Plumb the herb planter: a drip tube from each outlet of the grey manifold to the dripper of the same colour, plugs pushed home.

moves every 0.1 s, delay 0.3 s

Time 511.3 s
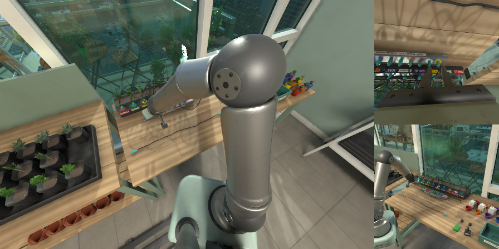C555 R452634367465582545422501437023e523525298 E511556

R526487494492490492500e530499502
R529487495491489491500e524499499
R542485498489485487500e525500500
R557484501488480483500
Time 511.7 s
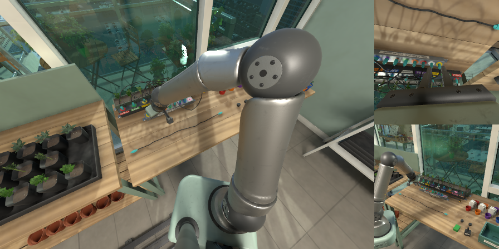C555 R459630365467588535429501430023e536524300 E511556

R564485506488479480500
R566488508489479478500
R566493512491478477500
R567497516493478476500
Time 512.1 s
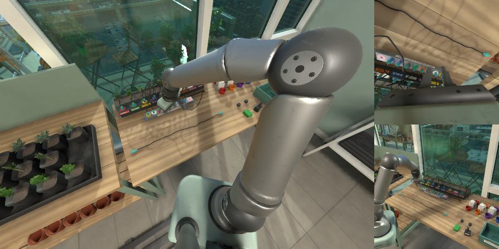C555 R477623363480597514447501415023e547524300 E511556

R565502520495479475500
R564507523497479474500
R563512526499479474500e502510516
R561515528502479475500e503510514
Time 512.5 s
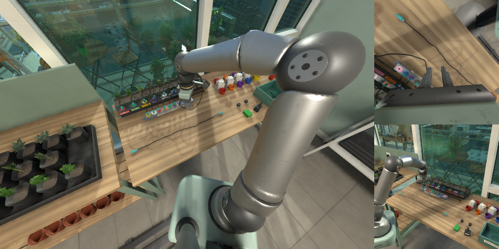C555 R506619368511599498478500403023e552526304 E511556

R559521529504478475500
R555526527506478475500
R545535523508479476500
R535543519508480479500
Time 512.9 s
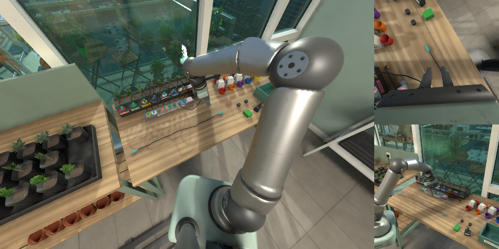C555 R534624378546589504509500400023e554530310 E511556

R521546513507483484500e496524529
R510542507506488489500e497526528
R503530503504493494500
R500517501
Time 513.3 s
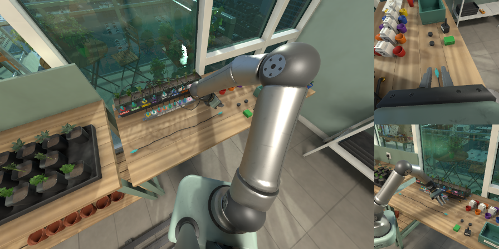C555 R555638388569567529539500408023e553536318 E511556

R500507500
hold
hold
hold
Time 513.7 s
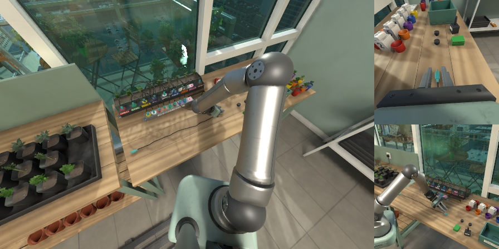C555 R558652389571557540549500413023e552545327 E511556

R500505500e499502507
R500511501
R499515501
R500516500
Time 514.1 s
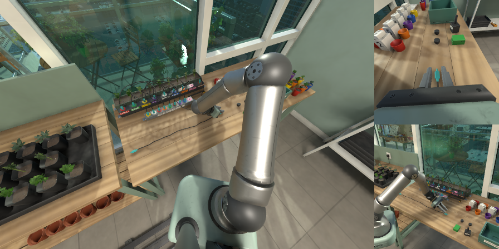C555 R558653389571557541550500413023e552545327 E511556

R500512500
R500506500
R499502500
R500501500
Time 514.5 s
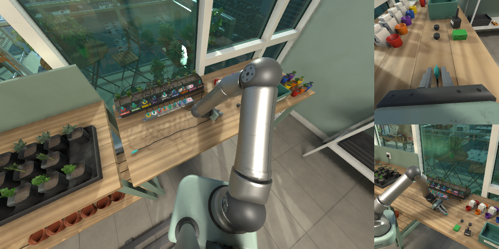C555 R558660389571557540549500413023e551550331 E511556

hold
R500500500500501500477
hold
hold
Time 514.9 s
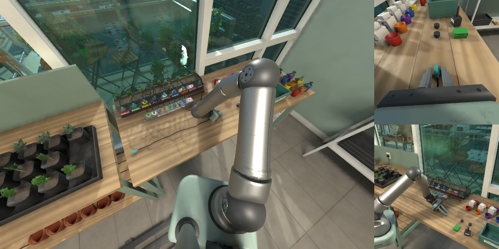C555 R557661389571557541550500413023e551551332 E511556

hold
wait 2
R499494499
R497486498500501501500
R494472497498506504500
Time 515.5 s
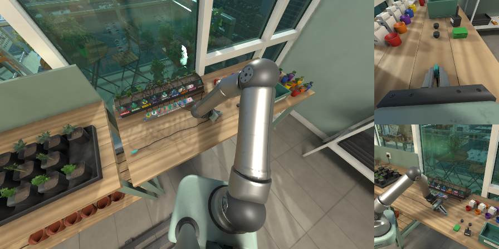C555 R557661389572557540549500413013e551552332 E511556

R491459497496511508500e506475477
R490449497495517513500e510473474
R490444497495522516500e510476474
R488442497495524518500e509481477
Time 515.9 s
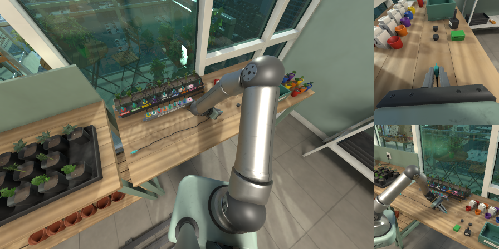C555 R556655389571560537545500411013e551547328 E511556

R489442497496524518500e509485480
R489442498498524519500e508488483
R488442500500524519500e506491486
R484445507502524519500e504497495
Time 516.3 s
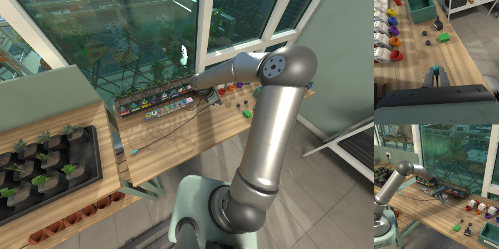C555 R551631387563577511516501401013e555536317 E511556

R481452516504525518500e502504505
R477466528506525518500
R473480539507524518500
R472494546509524517500
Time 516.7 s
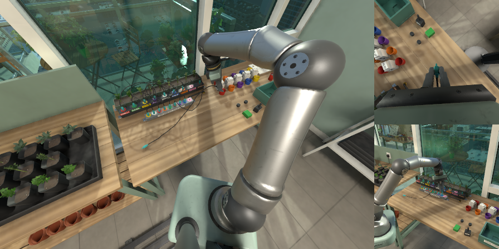C555 R545605388538592493480501402013e558532311 E511556

R472503548511525515500
R473508548512525514500
R473511549514524514500
R472514548516523513500
